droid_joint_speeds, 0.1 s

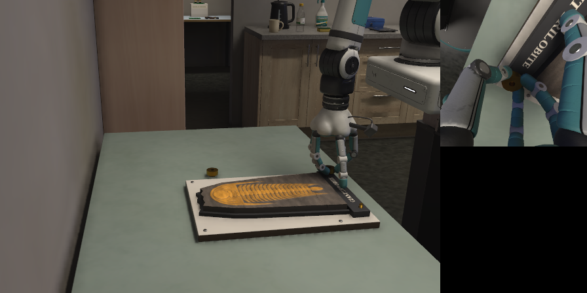R joints -25 25 142 1 14 45, 347 137 898, 0 0 -100, 93 -36 0, 20, tips 0 -17 145, 89 -29 145, 15 7 145, -5 20 146, -98 -32 141. Torso joints 762. Base. Camera 779 1144 1332, -15 -93 -34, -99 16 1

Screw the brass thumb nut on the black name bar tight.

[-0.01, -0.02, 0.00, -0.02, 0.02, -0.34, 0.89, -0.005, -0.065, 0.035, 0.000, 0.000, 0.000, 0.065, 0.020, 0.030, -0.029, 0.075, 0.040, 0.000, 0.000, 0.000, 0.000, 0.001, -0.004, -0.01]
